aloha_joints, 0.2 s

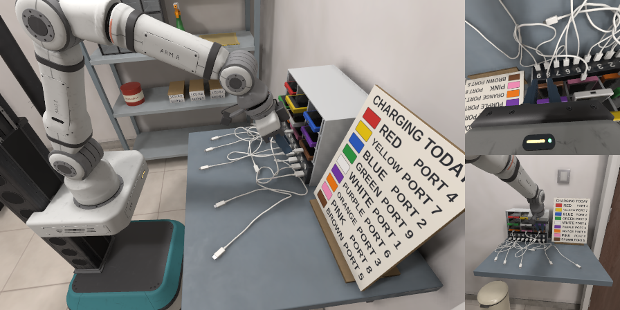R joints 9 17 95 7 39 -13, 676 -82 117, 50 0 -86, 1 100 0, 19. Torso joints 321. Camera 559 -555 508, -3 75 -66, 100 0 -5
[0.160, 0.296, 1.656, 0.125, 0.672, -0.227, 0.17, 0.321]

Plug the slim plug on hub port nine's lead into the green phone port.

[0.158, 0.252, 1.710, -0.154, 0.696, 0.313, 0.17, 0.321]
